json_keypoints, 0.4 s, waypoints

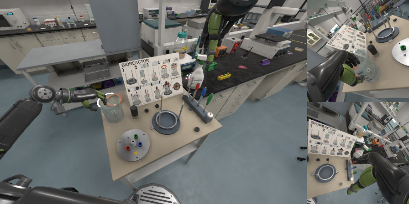R 461 -88 450, 0 0 -100, 100 0 0, 96, tips 15 -12 123, 21 106 124, 4 106 125, -13 107 122, -28 104 102. L 442 355 146, 19 -16 -97, -73 64 -25, 40, tips 15 -19 124, 21 -74 125, 4 -74 125, -12 -75 122, -27 -77 109. Base. Head 9 46. Camera 102 14 583, 68 11 -72, 16 -99 0
{"right": {"points": [461.3, -88.0, 570.2, 402.9, -88.1, 450.4, 518.9, -88.1, 450.0], "thumb": [14.9, -12.0, 123.1], "index": [21.1, 105.6, 124.2], "middle": [3.9, 106.3, 125.3], "ring": [-12.6, 106.7, 121.6], "little": [-28.2, 104.3, 102.2]}, "left": {"points": [419.1, 374.5, 262.5, 420.4, 374.0, 138.8, 464.1, 336.0, 153.9], "thumb": [14.7, -19.1, 124.2], "index": [21.0, -74.0, 125.0], "middle": [4.1, -74.1, 124.9], "ring": [-12.4, -74.7, 121.7], "little": [-27.3, -77.2, 109.1]}, "base": [0.0, 0.0, 0.000], "head": [0.158, 0.803]}

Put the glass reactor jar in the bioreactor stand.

{"right": {"points": [460.8, -87.8, 570.3, 402.5, -87.9, 450.5, 518.5, -88.0, 450.2]}, "left": {"points": [418.1, 373.9, 246.6, 419.7, 373.4, 123.0, 463.1, 335.6, 138.0], "thumb": [14.6, -19.5, 124.4], "index": [20.9, -74.2, 125.0], "middle": [4.1, -74.5, 124.9], "ring": [-12.5, -74.6, 121.7], "little": [-27.3, -77.1, 109.1]}, "base": [0.0, 0.1, 0.000]}
